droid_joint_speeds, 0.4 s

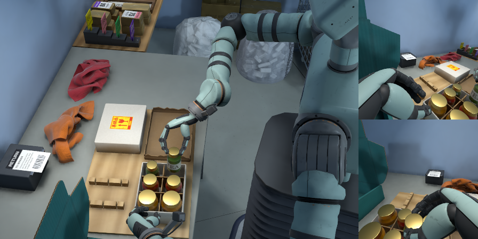R joints 77 29 -81 113 38 -59 142, 400 151 157, -14 71 -70, 98 19 0, 26, tips 13 20 104, 18 58 105, 3 59 105. L joints -9 52 28 112 123 -80 38, 377 372 179, -1 -77 -64, -100 1 1, 14, tips 13 -26 105, 18 -53 105, 4 -53 106. Torso joints 261. Base. Camera 128 831 1037, 25 -65 -72, -94 -35 -1

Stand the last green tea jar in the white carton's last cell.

[-0.18, -0.08, -0.07, -0.15, -0.20, 0.09, -0.07, 0.87, 0.000, 0.000, 0.000, 0.000, 0.000, 0.000, 0.000, 0.000, 0.000, 0.00, 0.00, 0.00, 0.00, 0.00, 0.00, 0.00, 0.82, 0.000, 0.000, 0.000, 0.000, 0.000, 0.000, 0.000, 0.000, 0.000, 0.000, 0.000, 0.000, 0.000]
